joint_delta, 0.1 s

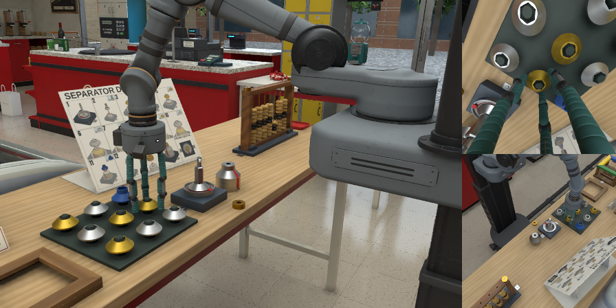R joints 1 -24 57 100 -8 27 26, 569 141 835, 0 -1 -100, 16 99 -1, 53. Torso joints 827. Base. Camera -108 802 1263, 52 -79 -31, -83 -56 2

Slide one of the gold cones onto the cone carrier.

R500500495502499504499494
